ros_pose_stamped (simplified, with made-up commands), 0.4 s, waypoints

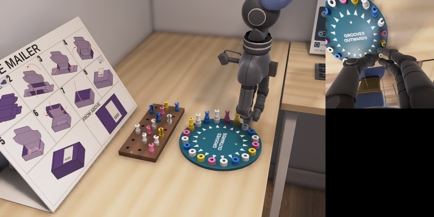R 557 -206 57, 2 -6 -100, -17 -98 5, 0, tips 0 -10 176, 15 12 179, -15 7 177. Base. Camera 477 541 538, 33 -78 -53, -93 -36 -5
pose: {position: {x: 0.5572, y: -0.2058, z: 0.0573}, orientation: {x: 0.996, y: -0.087, z: 0.011, w: 0.028}}
gripper: {position: 0.0000}
thumb: {thumb_x: 0.0000, thumb_y: -0.0103, thumb_z: 0.1761}
index: {index_x: 0.0152, index_y: 0.0120, index_z: 0.1790}
middle: {middle_x: -0.0152, middle_y: 0.0068, middle_z: 0.1774}
base: {forward: 0.0000, left: 0.0000, turn_left: 0.000}

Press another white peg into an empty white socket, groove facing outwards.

pose: {position: {x: 0.5572, y: -0.2058, z: 0.0553}, orientation: {x: 0.996, y: -0.088, z: 0.010, w: 0.028}}
gripper: {position: 0.0005}
thumb: {thumb_x: 0.0000, thumb_y: -0.0067, thumb_z: 0.1753}
index: {index_x: 0.0152, index_y: 0.0071, index_z: 0.1773}
middle: {middle_x: -0.0152, middle_y: 0.0067, middle_z: 0.1774}
base: {forward: -0.0007, left: 0.0000, turn_left: 0.000}
